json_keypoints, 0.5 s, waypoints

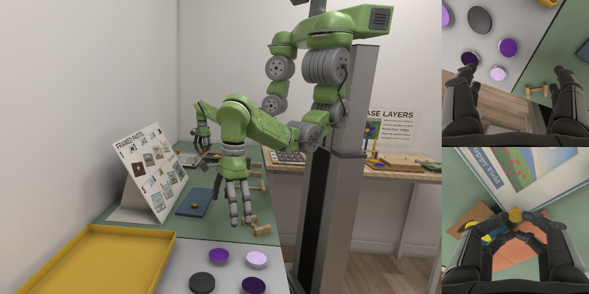R 403 -486 49, -6 -5 -100, 66 -75 0, 20, tips 18 -17 147, 18 18 147, -18 6 143, -18 -8 143. L 411 392 139, 0 0 -100, 17 -98 0, 126, tips 18 74 147, 18 -74 147, -18 -74 147, -18 74 147. Base. Camera 549 1036 478, -16 -95 -26, -99 15 4
{"right": {"points": [409.7, -480.4, 169.0, 389.9, -471.1, 49.3, 416.2, -500.8, 49.2], "thumb": [18.2, -17.4, 146.7], "index": [18.4, 18.3, 146.6], "middle": [-18.4, 5.7, 142.8], "ring": [-18.4, -7.5, 143.0]}, "left": {"points": [411.1, 392.2, 259.2, 424.0, 320.5, 139.0, 398.7, 464.4, 139.3], "thumb": [18.4, 74.0, 146.6], "index": [18.4, -74.1, 146.5], "middle": [-18.4, -74.1, 146.5], "ring": [-18.4, 74.1, 146.5]}, "base": [0.0, 0.0, 0.000]}

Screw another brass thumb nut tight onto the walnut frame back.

{"right": {"points": [408.9, -477.0, 169.1, 393.6, -459.1, 49.5, 407.2, -500.1, 49.4], "thumb": [18.1, -18.5, 146.7], "index": [18.4, 20.8, 146.9], "middle": [-18.4, 8.0, 142.8], "ring": [-18.4, -9.8, 143.0]}, "left": {"points": [411.4, 394.0, 258.8, 423.2, 321.4, 139.1, 399.5, 465.5, 138.5]}, "base": [-0.1, 0.0, 0.000]}
